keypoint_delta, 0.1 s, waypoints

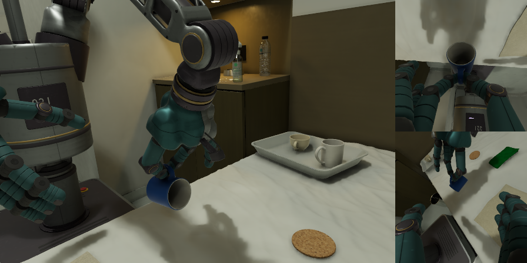R -304 194 530, 66 66 35, 6 42 -91, 202, tips 0 -119 232, 37 116 235, 0 116 235, -37 116 235. L -100 283 629, -35 83 43, -73 5 -68, 0, tips 0 11 231, 37 -126 232, 0 -4 233, -37 -125 231. Camera 952, -2 29 96, 100 7 0

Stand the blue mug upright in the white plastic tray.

R499500500501500500501499499t500500500i500500500m500500500r500500500 L555456570512519458506519464t500484492i500500500m500525487r500501500
